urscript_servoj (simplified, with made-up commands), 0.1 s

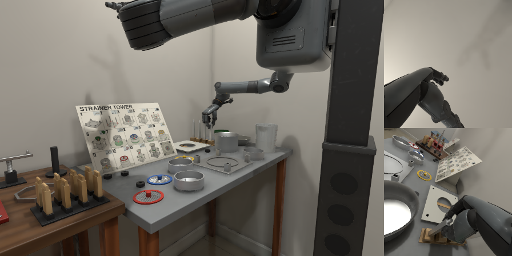R joints 23 44 -16 73 79 -70 -62, 586 -348 118, 0 -1 -100, 47 88 -1, 0, tips 16 34 123, 24 57 125, 6 44 73, -13 40 65. L joints 39 58 -28 123 -5 -59 -20, 653 231 631, 81 59 4, -59 81 -7, 96, tips 17 13 122, 29 -106 123, 6 -107 125, -18 -107 121. Torso joints 791. Base. Camera -131 775 312, 60 -79 -15, -80 -60 0
right: servoj([0.4021, 0.7650, -0.2774, 1.2755, 1.3830, -1.2178, -1.0890])
right: rq_move(255)
right: set_thumb([0.016, 0.034, 0.123])
right: set_index([0.024, 0.057, 0.125])
right: set_middle([0.006, 0.044, 0.073])
right: set_ring([-0.013, 0.040, 0.065])
left: servoj([0.6876, 1.0051, -0.4964, 2.1383, -0.0834, -1.0263, -0.3568])
left: rq_move(0)
left: set_thumb([0.017, 0.013, 0.122])
left: set_index([0.029, -0.106, 0.123])
left: set_middle([0.006, -0.107, 0.125])
left: set_ring([-0.018, -0.107, 0.121])
set_torso([0.791])
set_base([0.000, 0.000, 0.0000])

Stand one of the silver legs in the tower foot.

right: servoj([0.3982, 0.7771, -0.2695, 1.3023, 1.3852, -1.2299, -1.0699])
right: set_thumb([0.018, 0.044, 0.121])
right: set_index([0.023, 0.048, 0.121])
right: set_middle([0.006, 0.044, 0.070])
right: set_ring([-0.013, 0.040, 0.062])
left: servoj([0.6867, 1.0058, -0.4956, 2.1397, -0.0835, -1.0267, -0.3566])
set_base([0.000, 0.000, -0.0001])
